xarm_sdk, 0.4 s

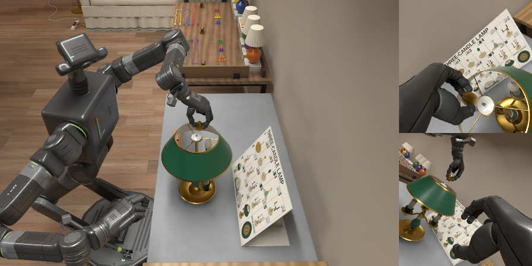R 332 -374 340, 35 54 -76, 41 64 65, 49, tips 15 15 124, 24 79 125, 6 78 125, -10 40 66, -22 39 60. L 465 -9 398, -1 0 -100, -99 -12 1, 20, tips 14 -29 124, 24 -64 125, 6 -63 125, -10 -43 56, -22 -42 51. Base. Camera 612 -890 1197, -12 72 -69, 99 16 0
right.set_servo_cartesian([332.0, -374.2, 339.7, 139.8, 0.0, 147.3])
right.set_gripper_position(433)
right.move_thumb(15.0, 14.8, 124.0)
right.move_index(23.6, 78.9, 125.1)
right.move_middle(6.3, 78.5, 125.3)
right.move_ring(-9.9, 40.0, 65.6)
right.move_little(-21.6, 38.8, 59.6)
left.set_servo_cartesian([465.1, -8.7, 398.1, 179.5, -0.1, -83.2])
left.set_gripper_position(176)
left.move_thumb(14.5, -28.7, 124.2)
left.move_index(24.1, -64.2, 125.3)
left.move_middle(6.2, -63.2, 125.3)
left.move_ring(-9.9, -43.4, 55.7)
left.move_little(-21.8, -41.7, 50.9)
base.move(0.0, 0.0, 0.0)

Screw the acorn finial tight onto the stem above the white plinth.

right.set_servo_cartesian([332.1, -374.1, 339.8, 139.8, 0.0, 147.3])
right.move_thumb(15.1, 15.0, 124.0)
right.move_index(23.5, 78.5, 125.1)
right.move_middle(6.3, 78.2, 125.2)
right.move_ring(-9.9, 40.0, 65.7)
right.move_little(-21.4, 38.8, 59.6)
left.set_servo_cartesian([464.7, -7.7, 399.5, 179.5, -0.1, -83.3])
left.set_gripper_position(42)
left.move_thumb(14.9, -40.1, 121.2)
left.move_index(23.4, -59.0, 124.0)
left.move_middle(5.9, -56.9, 122.6)
left.move_ring(-10.1, -42.8, 55.9)
left.move_little(-21.2, -40.8, 51.6)
base.move(0.0, -0.1, 0.0)
